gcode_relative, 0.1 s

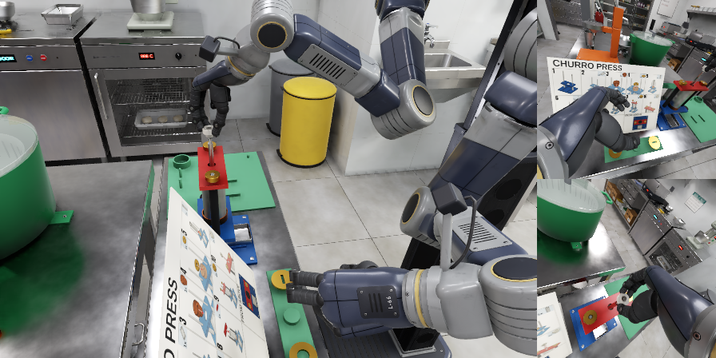R 524 -36 325, 9 7 -99, 64 -77 0, 17, tips 15 31 124, 24 63 125, 6 63 125, -10 43 56, -22 42 50. L 387 287 251, 7 -74 -67, -100 -9 0, 59, tips 15 -9 124, 23 -84 125, 6 -84 125, -10 -41 66, -21 -39 60. Base. Camera 532 580 643, -17 -79 -59, -98 18 4

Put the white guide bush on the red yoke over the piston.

T1 G91 G1 X0.0 Y0.0 Z0.0 A-0.4 B-0.3 C0.0 S2.3
T2 G91 G1 X0.0 Y0.0 Z0.0 A0.0 B0.0 C0.0 S59.2
